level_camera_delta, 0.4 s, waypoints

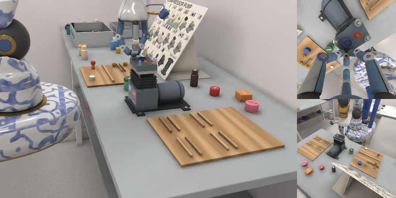R -37 242 903, 0 100 -1, -76 0 -64, 12, tips 0 -14 146, 12 7 146, -12 7 146. Base. Camera 406, 1 40 92, 100 -3 0

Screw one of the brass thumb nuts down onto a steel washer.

R499500500500480500502t500499500i501501500m499501500 B500500500
